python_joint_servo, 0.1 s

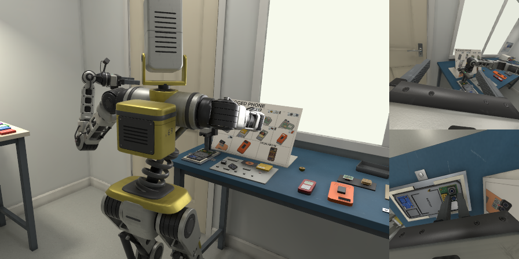R joints 76 10 -82 76 -105 91 -17, 478 1 34, 0 0 -100, 99 -14 0, 16. L joints 7 41 63 130 -70 87 -13, 318 342 361, 77 -64 -7, -64 -77 -1, 110. Torso joints 409. Base. Camera -806 -523 500, 87 41 -26, 44 -90 4
right.servo_j([1.319, 0.168, -1.439, 1.320, -1.835, 1.589, -0.299])
right.gripper.move(0.016)
left.servo_j([0.115, 0.712, 1.097, 2.277, -1.222, 1.513, -0.233])
left.gripper.move(0.110)
torso.move(0.409)
base.move(0.000, 0.000, 0.000)

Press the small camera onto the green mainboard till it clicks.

right.gripper.move(0.026)
